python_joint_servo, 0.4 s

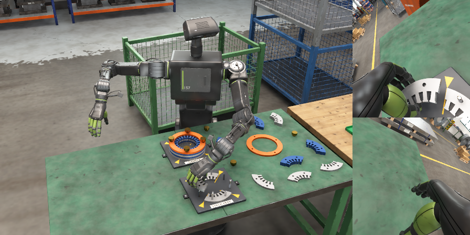R joints 112 114 -109 124 70 -62 24, 334 -484 168, 0 1 -100, 99 -17 0, 96, tips 15 -12 123, 21 106 124, 4 106 125, -13 107 122, -28 104 102. L joints 63 8 -44 47 72 -73 -43, 613 26 88, -8 -6 -99, -39 92 -2, 42, tips 15 -18 124, 21 -75 126, 4 -75 125, -13 -72 122, -28 -71 109. Torso joints 445. Base. Camera 1873 45 1217, -84 -7 -53, -8 100 -1
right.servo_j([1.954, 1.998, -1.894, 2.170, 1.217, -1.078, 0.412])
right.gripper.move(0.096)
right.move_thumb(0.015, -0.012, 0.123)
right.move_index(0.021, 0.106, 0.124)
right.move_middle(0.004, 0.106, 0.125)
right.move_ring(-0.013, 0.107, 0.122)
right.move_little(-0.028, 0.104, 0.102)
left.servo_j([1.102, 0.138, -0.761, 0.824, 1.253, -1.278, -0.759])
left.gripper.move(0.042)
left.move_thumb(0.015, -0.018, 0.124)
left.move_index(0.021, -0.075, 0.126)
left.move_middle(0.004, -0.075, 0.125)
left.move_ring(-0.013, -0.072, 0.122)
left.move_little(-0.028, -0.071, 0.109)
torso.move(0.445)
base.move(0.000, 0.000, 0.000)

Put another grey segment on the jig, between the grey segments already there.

left.servo_j([1.093, 0.133, -0.762, 0.809, 1.250, -1.264, -0.773])
left.gripper.move(0.027)
left.move_thumb(0.015, -0.041, 0.118)
left.move_index(0.021, -0.061, 0.123)
left.move_middle(0.004, -0.069, 0.124)
left.move_ring(-0.012, -0.068, 0.121)
left.move_little(-0.027, -0.071, 0.109)
